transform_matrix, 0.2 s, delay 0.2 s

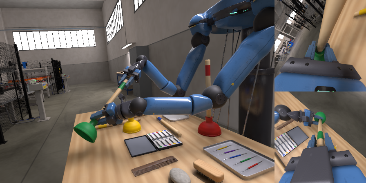R 627 -152 271, 68 50 -53, 72 -59 36, 31. L 796 -31 139, 81 -53 -27, -46 -28 -84, 32. Base. Camera 781 710 367, -25 -95 -16, -96 27 -9
right matrix: 0.135 0.720 0.680 0.627 0.629 -0.593 0.503 -0.152 0.766 0.360 -0.533 0.271; gripper: 0.031
left matrix: -0.372 -0.461 0.806 0.796 -0.803 -0.275 -0.528 -0.031 0.465 -0.844 -0.268 0.139; gripper: 0.032
base: 0.000 0.000 0.000

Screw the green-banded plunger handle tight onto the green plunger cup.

right matrix: -0.482 0.551 0.682 0.627 0.856 0.130 0.500 -0.152 0.187 0.825 -0.534 0.271
left matrix: -0.372 -0.461 0.806 0.796 -0.803 -0.276 -0.529 -0.031 0.466 -0.843 -0.267 0.139; gripper: 0.000
